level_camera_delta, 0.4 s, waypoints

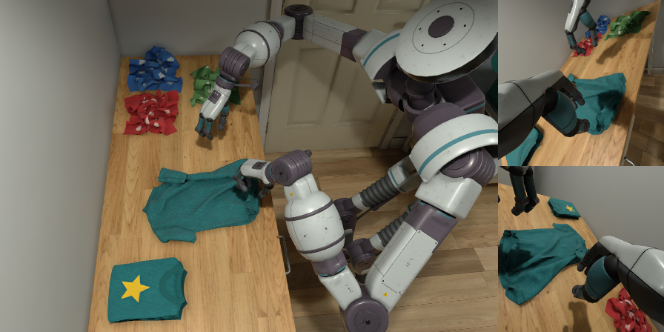R -64 1058 977, 1 100 1, -68 1 -74, 36, tips 22 30 153, 30 86 155, 6 87 154. L 76 1062 732, -1 100 -1, 83 0 -56, 36, tips 22 -30 153, 30 -86 154, 6 -86 154. Base. Camera 2019, 4 79 61, 100 -5 0

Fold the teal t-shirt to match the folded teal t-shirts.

R428460536499471500500t500500500i500501500m500501500 L486461502500528500501t500500500i500499500m500500500 B500500500
